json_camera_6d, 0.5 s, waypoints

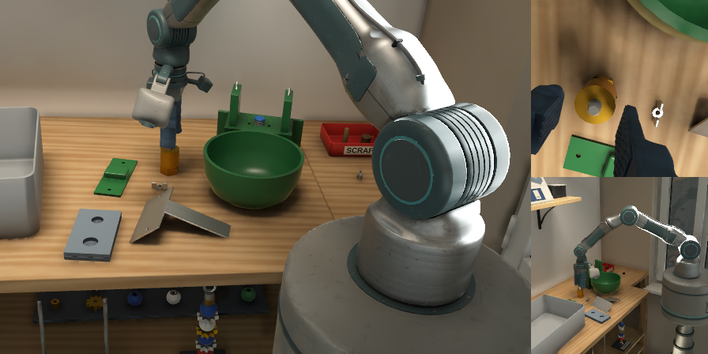R -206 -76 1393, -10 86 50, -5 50 -87, 48. Base. Camera 741, 9 -86 -50
{"arm": {"position": [-0.206, -0.076, 1.393], "rotation": [0.994, 0.113, 0.004, -0.053, 0.497, -0.866], "gripper": 0.048}, "base": [0.000, 0.000, 0.000]}

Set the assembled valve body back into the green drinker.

{"arm": {"position": [-0.209, -0.046, 1.414], "rotation": [0.994, 0.113, 0.005, -0.052, 0.496, -0.867], "gripper": 0.049}, "base": [0.000, 0.000, 0.000]}
